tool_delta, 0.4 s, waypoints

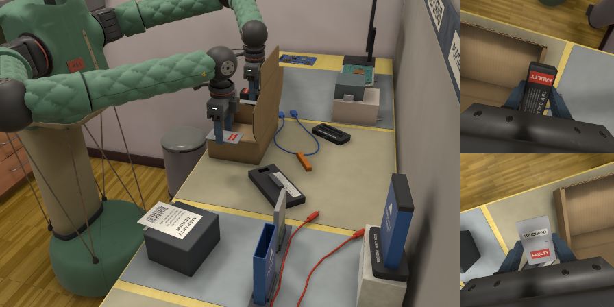R -38 571 1000, 0 100 0, 36 0 93, 57. L 63 587 1307, 0 100 1, 29 -1 96, 46. Base. Camera 711, -2 54 84, 100 4 0

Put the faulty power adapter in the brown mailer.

R530544505499500496493 L501421503500499505492 B500500500
